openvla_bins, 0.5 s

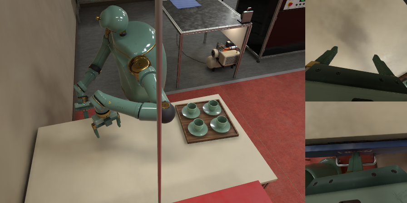R -417 121 1374, 16 98 12, -93 19 -32, 0. L -224 144 1094, 4 72 70, 83 -41 38, 108. Base. Camera 1774, -2 -72 -69

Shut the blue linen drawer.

130 133 122 128 128 128 0 128 128 128 128 128 128 250 128 128 128
